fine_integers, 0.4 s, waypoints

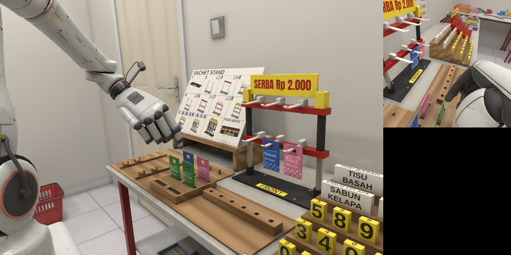R 504 170 159, 46 0 -89, -1 -100 0, 38, tips 21 25 176, 22 107 178, 9 62 106, -14 57 93, -31 55 85. Base. Camera 89 -515 376, 57 79 -22, 80 -60 -7
50414,16964,15866,30504,-127,7448,3813,2128,2508,17649,2156,10733,17799,898,6170,10570,-1370,5696,9347,-3054,5503,8482,0,0,0

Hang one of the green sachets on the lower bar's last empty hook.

49487,19453,11986,30740,-49,7166,3815,2135,2499,17650,2154,10738,17796,872,6150,10549,-1379,5728,9315,-3032,5495,8477,1,2,0
